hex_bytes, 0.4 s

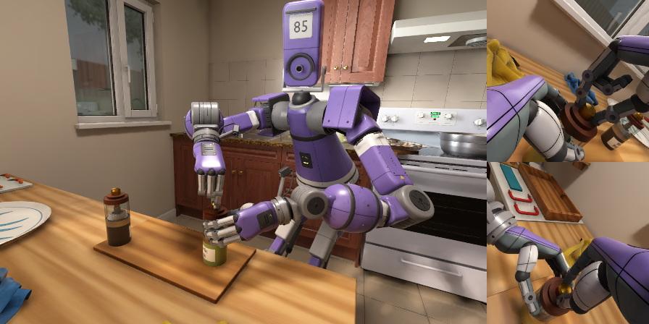R -59 206 512, 1 100 -2, 21 -2 -98, 6, tips 15 32 125, 17 62 126, 7 44 70, -10 42 62. L -56 254 509, -84 34 42, 44 0 90, 51, tips 15 -12 124, 21 -77 125, 4 -79 125, -13 -77 121. Base. Camera 368, 1 21 98, 100 -3 0

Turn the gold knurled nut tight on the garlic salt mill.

800800800800800800DE67D86D48457CD9118578008008008008008008008008008008008009F9800800800800800800800800800800800800800800800
